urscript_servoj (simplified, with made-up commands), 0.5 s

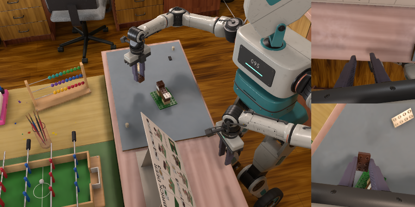R joints 73 67 -63 91 -97 101 -80, 467 -435 922, 1 -1 -100, -98 -19 -1, 30. L joints 110 43 -109 111 102 -81 56, 420 180 927, 0 0 -100, -16 -99 0, 37. Torso joints 327. Base. Camera 1040 728 2112, -34 -59 -73, -85 52 -3
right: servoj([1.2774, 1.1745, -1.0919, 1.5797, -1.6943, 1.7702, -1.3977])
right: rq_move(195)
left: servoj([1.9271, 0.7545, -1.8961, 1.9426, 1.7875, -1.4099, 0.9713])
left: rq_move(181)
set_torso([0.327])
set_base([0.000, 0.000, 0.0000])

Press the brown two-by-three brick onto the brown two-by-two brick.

right: servoj([1.2947, 1.2289, -1.0328, 1.9452, -1.5603, 1.8640, -0.7763])
right: rq_move(255)
